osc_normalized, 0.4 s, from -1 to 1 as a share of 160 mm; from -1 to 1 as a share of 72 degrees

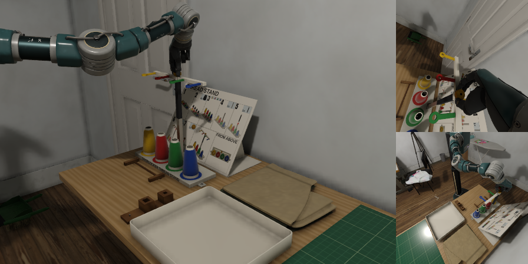R 628 -484 1147, 3 0 -100, 76 65 2, 19, tips 15 31 123, 24 64 125, 8 66 125, -10 40 62, -21 40 56. Base. Camera -473 -1095 1384, 84 41 -35, 43 -90 -2

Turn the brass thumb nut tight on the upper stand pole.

[-0.002, -0.004, 0.006, 0.004, -0.001, -0.233, 1.00, 0.012, 0.044, -0.049, -0.003, -0.030, -0.019, -0.004, -0.024, -0.016, 0.001, 0.003, -0.019, -0.004, 0.001, -0.016, 0.000, 0.000, 0.000]
